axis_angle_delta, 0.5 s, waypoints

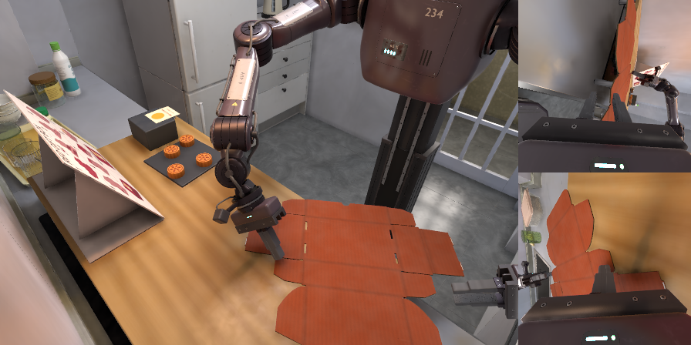R 599 22 114, 0 65 -76, 31 -73 -61, 0. L 400 342 93, 52 -76 -39, 19 -34 92, 29. Camera 938 313 711, -54 -55 -64, -71 70 -1

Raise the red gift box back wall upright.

right position: 0.3 -0.1 1.7; rotation: 0.75 -0.62 -0.24 0.1; gripper: 0.0
left position: 2.1 -1.4 -0.4; rotation: -0.69 -0.24 -0.68 28.3; gripper: 4.5
